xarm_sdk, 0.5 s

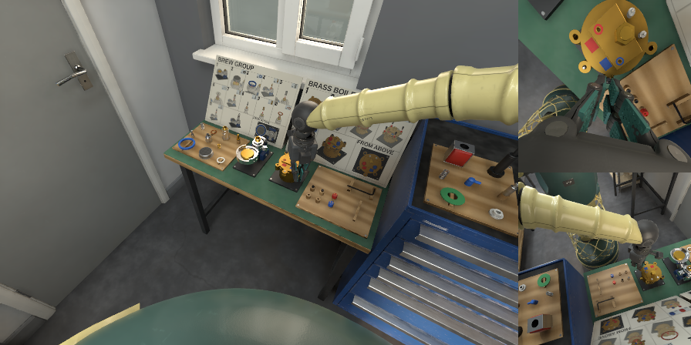R 689 183 839, 0 -1 -100, 55 -83 1, 8. Camera 120 36 1472, 60 31 -74, 46 -89 0
arm.set_servo_cartesian([689.3, 183.1, 838.8, 179.7, 0.1, 33.4])
arm.set_gripper_position(62)

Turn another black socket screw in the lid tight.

arm.set_servo_cartesian([687.5, 202.9, 838.5, 179.6, 0.1, -23.5])
arm.set_gripper_position(0)
